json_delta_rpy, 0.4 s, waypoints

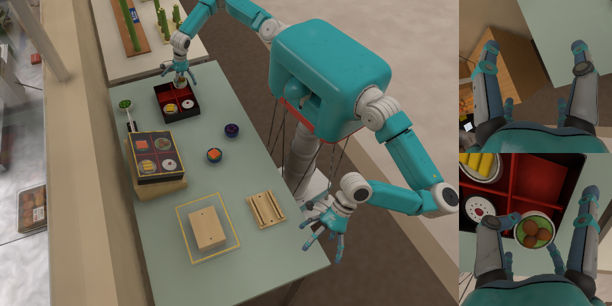R 403 -512 96, 15 -8 -99, -68 -73 -5, 60, tips 0 -38 123, 85 0 118, 0 36 123, -76 0 122. L 414 467 154, 57 16 -81, 5 -99 -16, 126, tips 0 73 123, 73 0 123, 0 -73 123, -73 0 123. Base. Camera 805 621 1107, -29 -51 -81, -84 54 -3

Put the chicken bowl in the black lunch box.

{"right": {"position": {"x": -0.2, "y": -1.4, "z": -31.7}, "rotation": {"roll": 0.0, "pitch": 0.0, "yaw": 0.1}, "grip": 0.36, "thumb": {"thumb_x": 0.0, "thumb_y": 9.2, "thumb_z": -1.7}, "index": {"index_x": 0.2, "index_y": 0.0, "index_z": 0.2}, "middle": {"middle_x": 0.0, "middle_y": -14.7, "middle_z": -3.4}, "ring": {"ring_x": 0.1, "ring_y": 0.0, "ring_z": 0.1}}, "left": {"position": {"x": 0.0, "y": 0.0, "z": -0.1}}}
